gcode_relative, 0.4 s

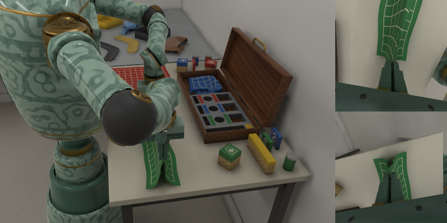R 268 -299 923, -1 0 -100, -100 9 1, 3. L 292 -78 924, 0 -1 -100, -100 9 -1, 3. Base. Camera 103 -958 1537, 21 80 -56, 97 -25 1

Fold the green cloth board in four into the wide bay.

T1 G91 G1 X8.4 Y4.6 Z39.1 A0.0 B0.0 C0.0 S5.2
T2 G91 G1 X7.6 Y5.0 Z38.7 A0.0 B0.0 C0.0 S5.8
